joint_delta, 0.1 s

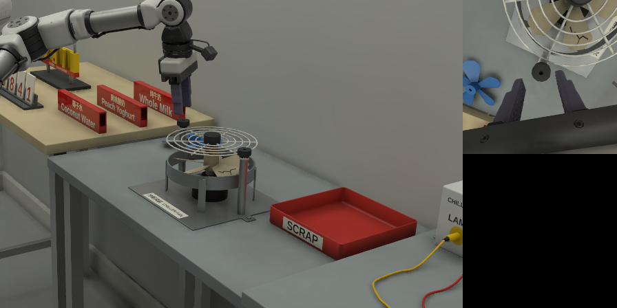R joints -28 106 74 95 77 99 3, 724 -202 186, 11 -5 -99, -96 -27 -9, 43. Torso joints 543. Camera -665 -1216 667, 80 50 -33, 55 -84 5

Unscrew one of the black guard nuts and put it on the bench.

R516492507476494520593500
